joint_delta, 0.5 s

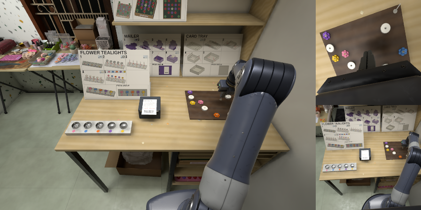R joints 31 46 63 9 55 -28, 601 -291 87, 31 -4 -95, -12 -99 1, 1. Torso joints 424. Base. Head -6 45. Camera 22 144 632, 70 -7 -71, -10 -99 0

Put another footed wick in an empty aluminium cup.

R385387657463447628499 B500500500
